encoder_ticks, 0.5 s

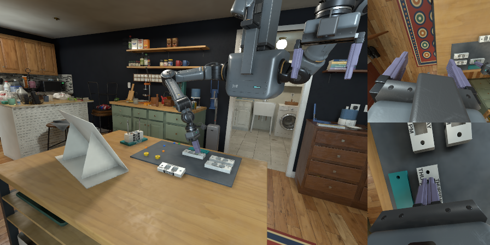R joints 80 46 -119 114 -43 -5 -137, 338 -140 47, -11 35 -93, 96 30 0, 3. L joints 141 32 -143 76 -83 45 116, 542 374 470, 0 0 -100, 0 -100 0, 94. Torso joints 777. Base. Camera 1086 425 432, -72 -66 -23, -68 73 5
2963,2570,688,3344,1563,1994,494,3,3655,2413,424,2914,1099,2554,3373,94,777,0,0,2048

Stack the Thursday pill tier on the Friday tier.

2994,2471,675,3364,1431,1865,635,64,3655,2413,424,2915,1099,2554,3374,94,777,0,0,2048
